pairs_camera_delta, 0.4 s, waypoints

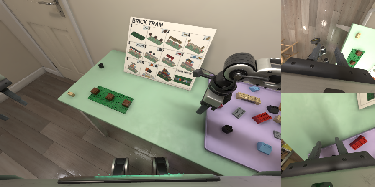R 259 56 446, 0 60 80, 59 -65 49, 46. L -402 48 329, 0 61 80, 40 -73 55, 46. Base. Head -1 53. Camera 461, 0 -61 -80

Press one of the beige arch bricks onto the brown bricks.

R: position x=+99 y=+13 z=-8 rotation rx=-0.3 ry=+2.4 rz=+2.9 | L: position x=+0 y=+0 z=+0 | base forward=+0 left=+0 turn_left=+0.0
